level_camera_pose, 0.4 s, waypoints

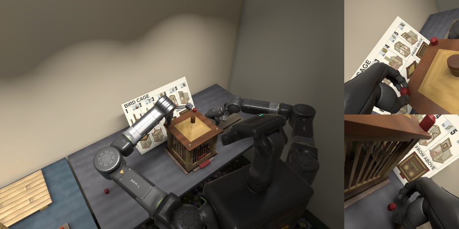R 208 950 917, 0 100 0, -87 0 50, 28, tips 15 26 124, 23 68 126, 6 68 126, -9 40 66, -21 39 60. L -35 790 794, 0 100 2, 8 2 -100, 13, tips 15 -31 124, 24 -59 125, 6 -59 125, -10 -43 56, -22 -42 51. Base. Camera 1013, -1 68 73, 100 2 0
R552738479500600500413500550028t500500500i500500500m500500500r500500500l500500500 L491697449500600502508502400013t500500500i500500500m500500500r500500500l500500500 B500500500

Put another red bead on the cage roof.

R552737479500600500413500550027i501500500l500501499 L491698449500600500508500400000t500491497i499505498m500503499 B499500500
